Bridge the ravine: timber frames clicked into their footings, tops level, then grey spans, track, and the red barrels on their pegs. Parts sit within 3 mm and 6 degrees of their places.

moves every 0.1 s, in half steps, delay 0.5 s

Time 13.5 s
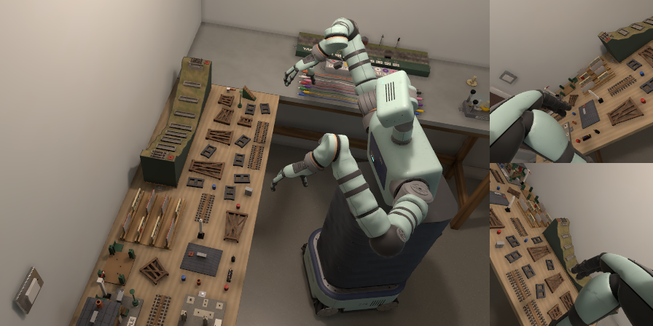C549 R572758566500600500401500489081t513490603i518589604m503590605e622744632 L555766455500600500599500511081t513510603i518411604m503410605e618757405

R502498501 L502498501
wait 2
R503498499e502488501 L503498499e501496498
Re507480504 L503500499e505490497
R504498499e509476505 Le506486496
Re507476504 Le505488497
R500500500e509472505 Le505484497
Re509468505 Le507482498
Re511466506 Le508480496
Re511464506 Le508480496
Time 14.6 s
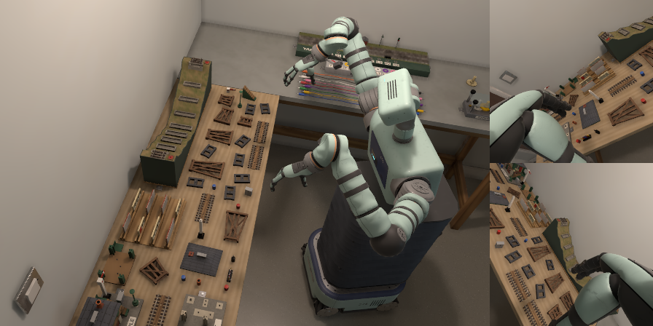C549 R572758566500600500401500489081t513490603i518589604m503590605e623741632 L555766455500600500599500511081t513510603i518411604m503410605e619755405

Re509464505 Le507480498
Re508462503 Le507480498
R502498501e508462503 Le507480498
Re506462502 Le507478498
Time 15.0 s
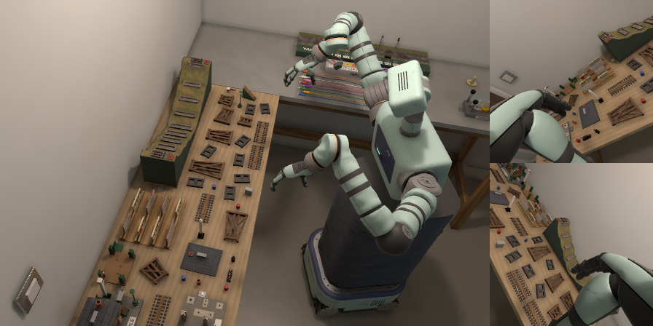C549 R572758566500600500401500489081t513490603i518589604m503590605e625735634 L555766455500600500599500511081t513510603i518411604m503410605e621752404

Re504462501 Le507478498
Re504464501 L502496501e506482500
Re502470501 Le504484499
R504496499e500476500 Le504486499
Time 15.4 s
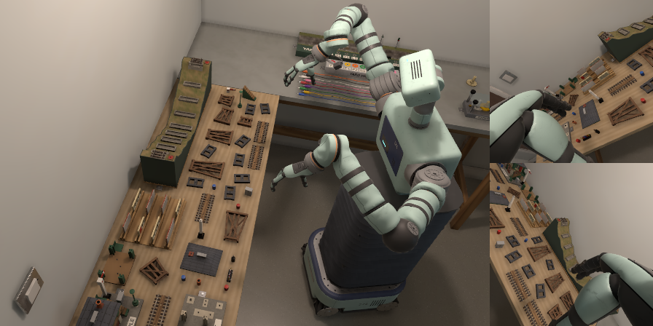C549 R572758566500600500401500489081t513490603i518589604m503590605e628727635 L555766455500600500599500511081t513510603i518411604m503410605e623747403

Re500480500 L503496499e504490499
Re501484498 Le502492501
R502496501e499488497 Le502494501
R502494501
